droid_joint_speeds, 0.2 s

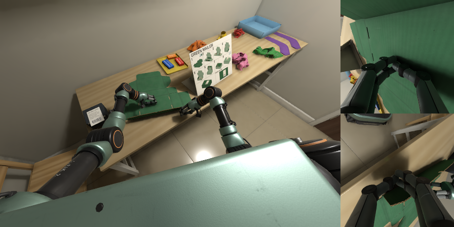R joints 7 16 98 51 -94 -79, 477 -185 35, 11 58 -81, 1 81 59, 0, tips 0 -5 144, 12 3 146, -12 4 147. L joints 42 -10 40 32 -74 -90, 629 -17 12, 9 -64 -77, 4 77 -64, 0, tips 0 -2 141, 12 -10 148, -12 -6 147. Torso joints 703. Base. Camera 114 -16 671, 51 -12 -85, -23 -97 0

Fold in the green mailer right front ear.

[0.00, 0.00, 0.00, 0.00, 0.00, 0.00, 1.00, 0.000, 0.000, 0.000, 0.000, 0.000, 0.000, 0.000, 0.000, 0.000, 0.00, 0.00, 0.00, 0.00, 0.00, 0.00, 1.00, 0.000, 0.000, 0.000, 0.000, 0.000, 0.000, 0.000, 0.000, 0.000, 0.000, 0.000, 0.000, 0.00]
